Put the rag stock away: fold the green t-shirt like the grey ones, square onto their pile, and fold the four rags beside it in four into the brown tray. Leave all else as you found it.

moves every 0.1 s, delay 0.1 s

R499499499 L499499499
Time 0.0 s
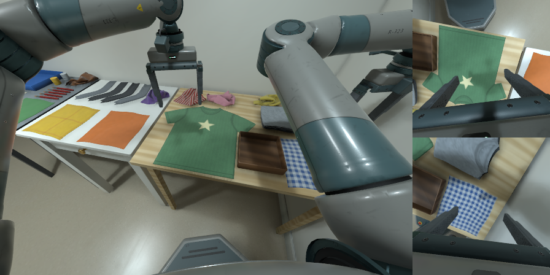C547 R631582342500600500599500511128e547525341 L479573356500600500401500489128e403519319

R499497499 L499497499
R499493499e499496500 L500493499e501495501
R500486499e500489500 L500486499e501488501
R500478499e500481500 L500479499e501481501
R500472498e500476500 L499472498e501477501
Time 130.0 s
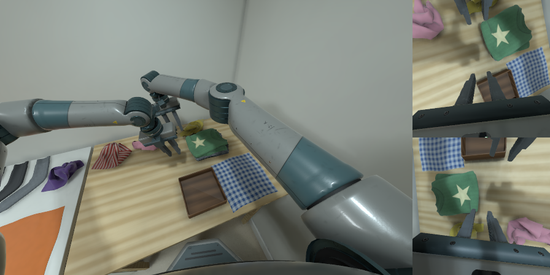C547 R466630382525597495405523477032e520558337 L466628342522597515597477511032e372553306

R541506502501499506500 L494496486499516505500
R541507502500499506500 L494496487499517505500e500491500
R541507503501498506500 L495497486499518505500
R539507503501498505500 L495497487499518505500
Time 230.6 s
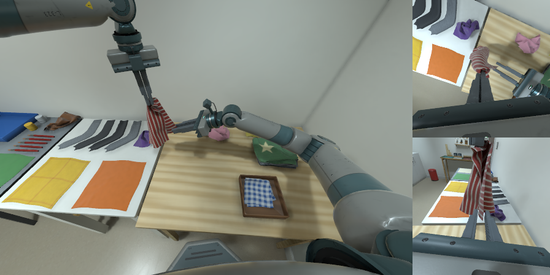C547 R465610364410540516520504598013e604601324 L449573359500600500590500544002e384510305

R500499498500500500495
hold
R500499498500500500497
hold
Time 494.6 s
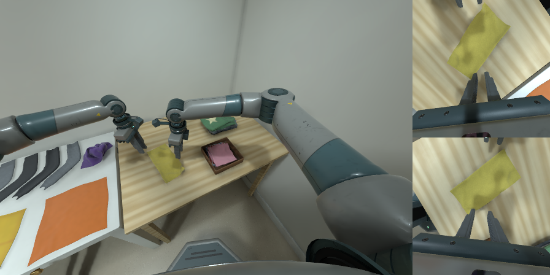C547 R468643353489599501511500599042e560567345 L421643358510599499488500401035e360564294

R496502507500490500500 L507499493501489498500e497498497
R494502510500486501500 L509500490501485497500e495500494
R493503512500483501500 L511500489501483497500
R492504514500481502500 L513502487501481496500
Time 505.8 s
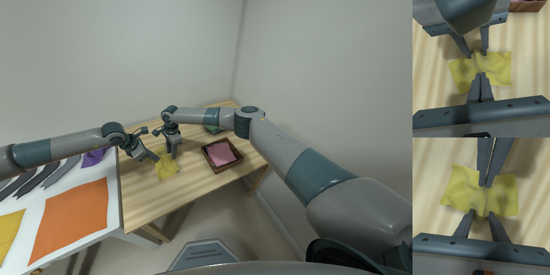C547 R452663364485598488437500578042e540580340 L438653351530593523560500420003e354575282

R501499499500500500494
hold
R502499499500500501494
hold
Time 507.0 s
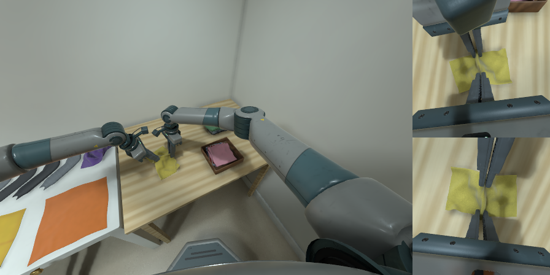C547 R452663364485598488437500578009e540581340 L438653351529593523560500420003e354575282

R501499499500500500497
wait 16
R501496499 L501498499500499500500
R501493499 L501497499500499501500
R501489499 L501494499499499501500
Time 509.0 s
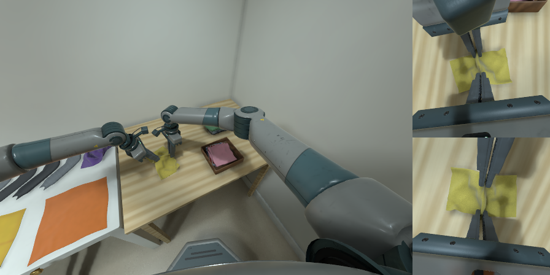C547 R452663364485598487437500578008e540581340 L438653351529593523561500420003e354575282

R502485498 L502491499499499502500
R503480498501499501500 L502488499498498502500
R504475498e505485505 L502486499498498503500
R505472499 L503483499498498503500
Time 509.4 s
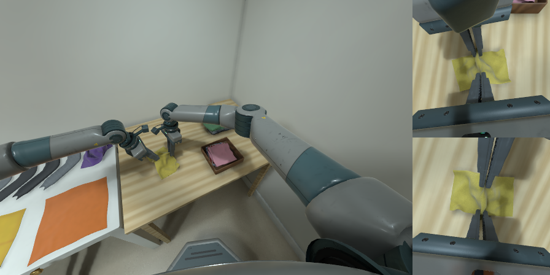C547 R453659364485598488437500578008e541578341 L438651351528594522562500421003e355574283

R505470499500500500500 L504481499498498503500
R507471499 L505480499498499503500
R508471499 L506479500498499503500
R510472499 L507478500498500502500e507486513
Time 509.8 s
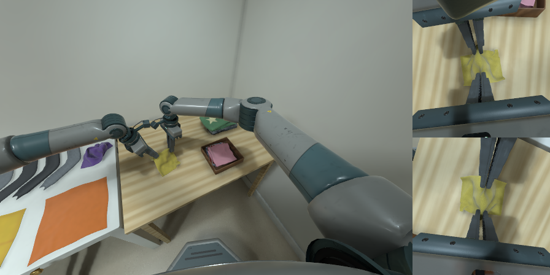C547 R454649364485598488437499577008e544572342 L439645351524595521564501423003e356572286

R512471499 L510478500498500502500
R515472500 L513477500498500502500
R516472500 L515476500
R517474500500501500500e515485503 L517476500499501502500
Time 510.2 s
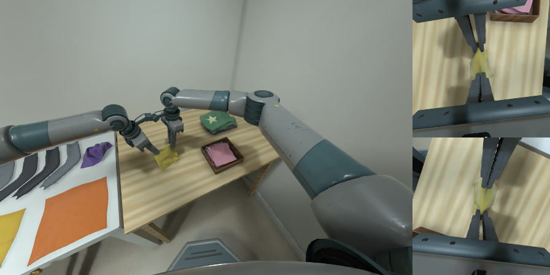C547 R458640364485598488437499577008e549567344 L442638352522596518564500423003e358567290

R518477500e514485503 L517477500
R516480500 L516480500499501501500
R514484500 L514483500499501501500
R510487500 L511487500
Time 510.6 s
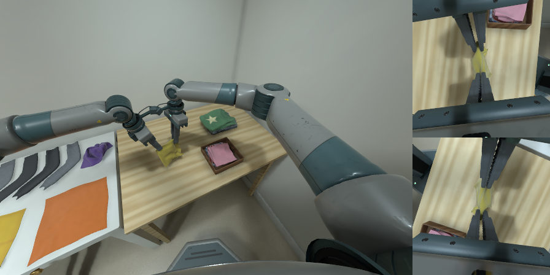C547 R463632365485598489437499578008e554562345 L447630352520596517563501422003e361563295

R508491500 L508491500
R505494500 L505494499
hold
hold
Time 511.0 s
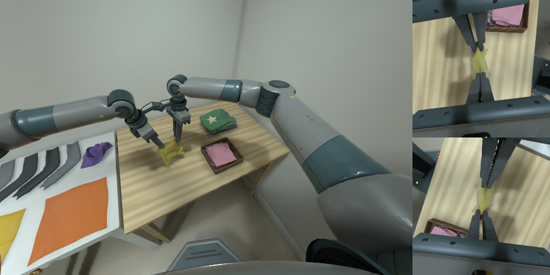C547 R466629365485598489437499578008e557560345 L450627352520597516563500422003e363561298

R501499499500501500500
hold
hold
hold
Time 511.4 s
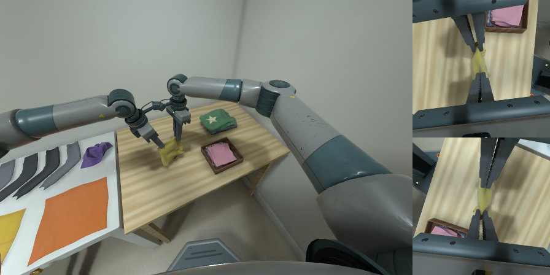C547 R466629365485598489438499578008e557560345 L450627352520597516562500422003e363561298

hold
hold
hold
hold
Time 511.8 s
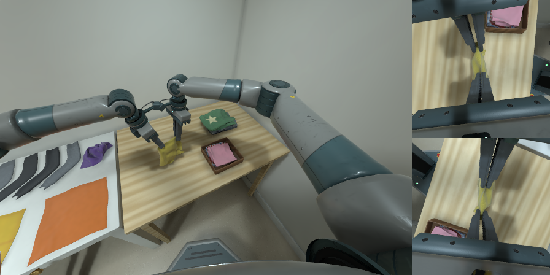C547 R466629365485598489438499579008e557560345 L450627352520597516562500422003e363561298

hold
hold
hold
hold
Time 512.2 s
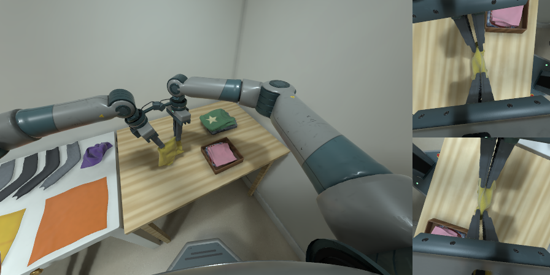C547 R466629365485598489438499579008e557560345 L450627352520597516562500422003e363561298

hold
hold
hold
hold
hold
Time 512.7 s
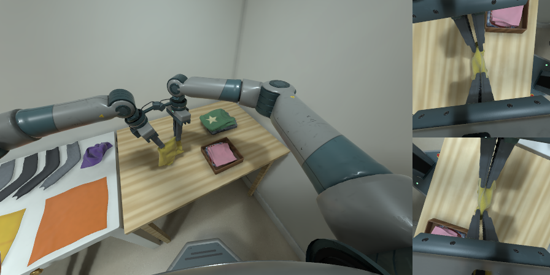C547 R466629365485598489438499579008e557560345 L450627352520597516562500422003e363561298

hold
R501499499499500501500 L501498499
R501499499498500502500 L501497499499500501500
R501499499497500504500 L501495499498500502500
R501499498496500505500 L502494500497500504500
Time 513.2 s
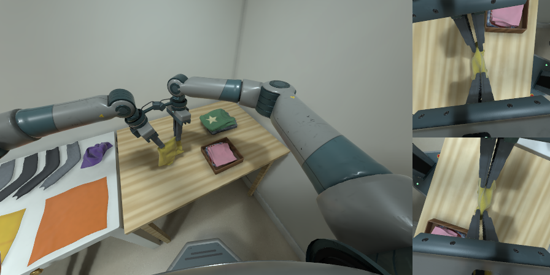C547 R466629365484598488438500579008e557561345 L450627352520597516562500422003e364561298

R501499498495500507500 L502492500496500506500
R501499498493500509500 L502491500495500507500
R500499498492500511500 L502489499494501508500
R500498497491500512500 L501488499493501508500
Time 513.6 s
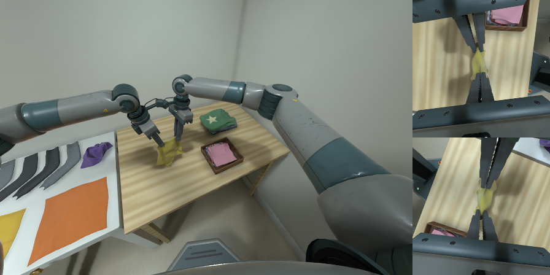C547 R466629365477596482438500578008e561564345 L450625352514598512562500422003e367559302

R499498496490500513500 L502488499493500509500
R499498496490500513500 L502487499493500509500
R498499496490500513500 L502488499493500509500
R498498497490500513500 L502488499493500509500
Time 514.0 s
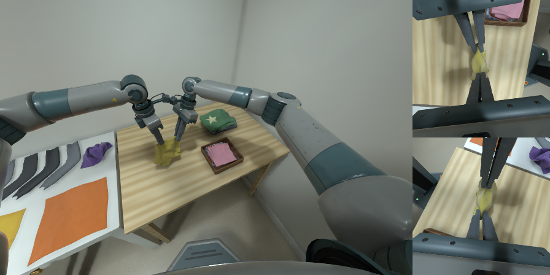C547 R465628364464589471438500578008e566571344 L450621352505600504562500421003e373554308

R498499496490500512500 L501488500493500509500
R497498496490500512500 L502488500493500509500
R496499495490500513500 L502489500493500509500
R496499494490500513500e502521494 L502489499493500509500
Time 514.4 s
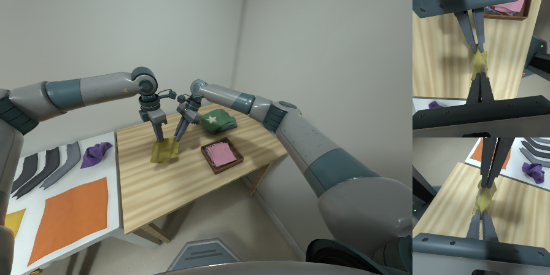C547 R464628363452579462438500578008e568578342 L450617352494600495562500421003e381550313

R495498494490500513500 L502490499493500509500e526485515
R494498494491500512500 L502489499493500509500e526483514
R494498494491501512500 L501490499493500509500e526482513
R494499494492501511500 L501491499494500508500e524483511
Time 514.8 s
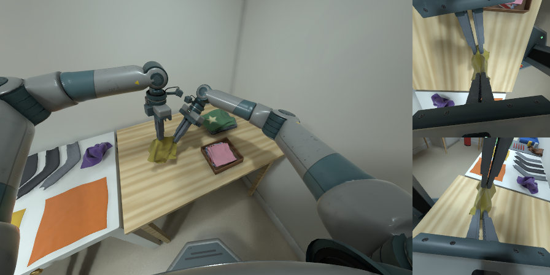C547 R462628361441566453438500578008e569585340 L451614353484598487562500421003e389545318

R495498494493500510500 L501492499495500507500e521485509
R496499495494500508500 L501493499496500506500e518487507
R497498496495500506500 Le514488505
R498499496 L500496499498500503500
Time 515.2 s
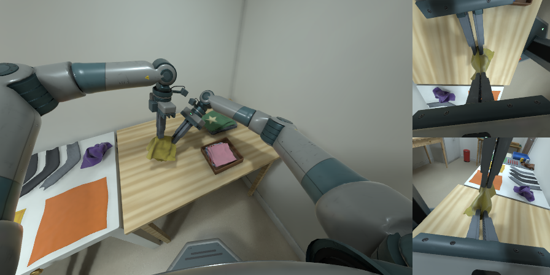C547 R460628360434554448438500578008e569592338 L451612353476595480562500421003e395540321

R499499497498500502500 Le507493502
hold
hold
hold
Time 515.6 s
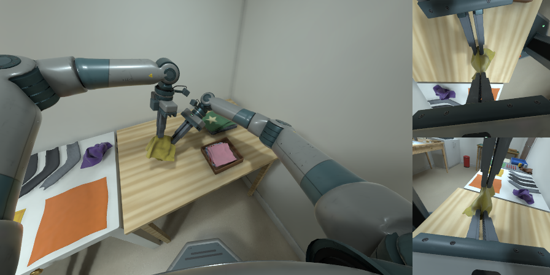C547 R460628359432550446438500579008e568594337 L451611353473594479562500421003e398536321

hold
hold
R500499499
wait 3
L501499499500500500527
hold
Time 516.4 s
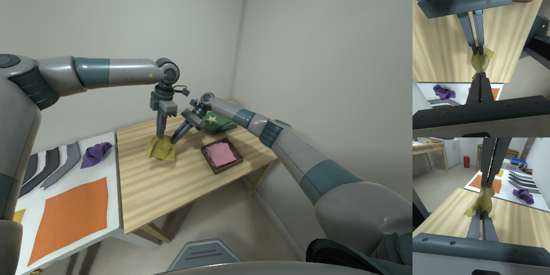C547 R459628359432550446438500578008e568594337 L451611353473594479562500421003e398536321

R500499498
hold
hold
hold
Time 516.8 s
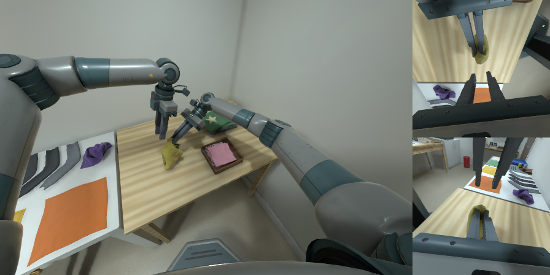C547 R459628359432550446438500578008e568594337 L451611353473594479562500421030e398536321

hold
hold
hold
hold
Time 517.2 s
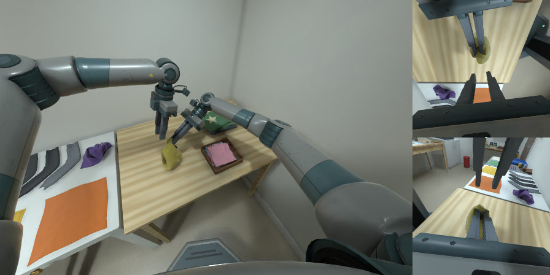C547 R459628359432550446438500578008e568594337 L451611353473594479562500421030e398536321

hold
hold
hold
L499500498
hold
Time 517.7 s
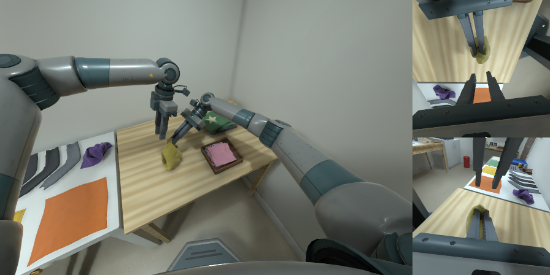C547 R459628359432550446438500578008e568594337 L451611353473594479562500421030e398536321

hold
L500499499
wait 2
R501497500501501499500 L499496498501500499500
R501495501501502497500 L497494496502501498500
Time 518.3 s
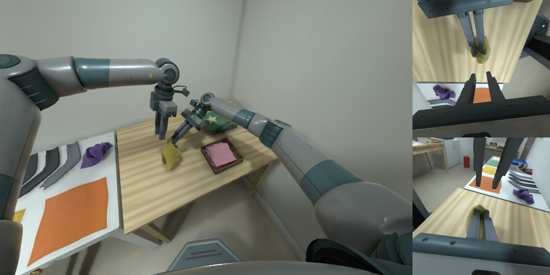C547 R459628359432550446438500578008e568594337 L451611353473594479562500421030e398536321

R502491502502503494500 L494489494503502497500
R502488503502504491500 L491485491504502496500
R503484504502506488500 L487479489505503495500
R503481506502508486500 L484476487506504493500
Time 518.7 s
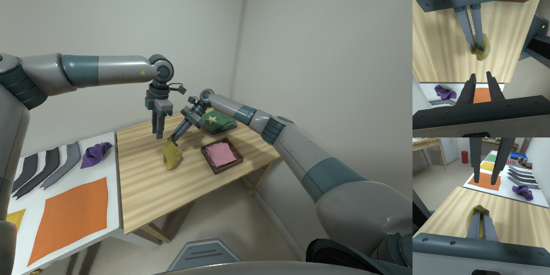C547 R460625360434556450441503581008e569590338 L448607351476596483560501420030e393535319

R502479507503510484500 L482475486506506492500
R502478507503511483500 L481478485506507492500
R500478507503512483500 L480484485505507492500
R499478507502513483500e492460509 L480490486504507492500
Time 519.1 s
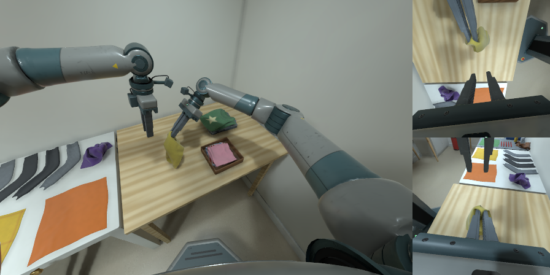C547 R460619363440569459452511587008e571580342 L442600347484598491555502416030e381531311

R497479507502514483500e488460508 L480495486503508492500
R496479506502514484500e485461507 L480498486502509493500
R494480506502515484500e482463505 L481500486502511493500
R493479505502515485500e479463504 L482501486502511493500
